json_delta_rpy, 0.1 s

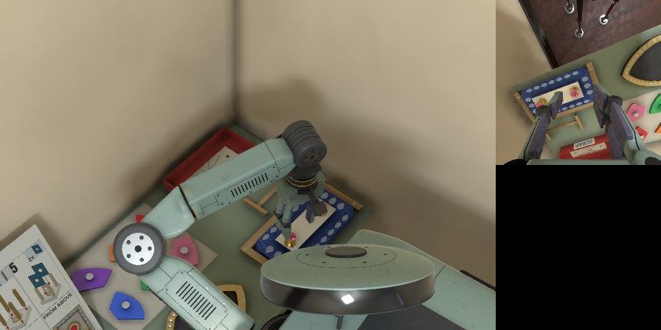R 408 -295 157, 0 -1 -100, 44 90 -1, 53. Base. Camera -103 618 1559, 37 -53 -76, -81 -58 1

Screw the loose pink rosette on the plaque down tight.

{"arm": {"position": {"x": -3.0, "y": 3.3, "z": 3.7}, "grip": 0.70}}
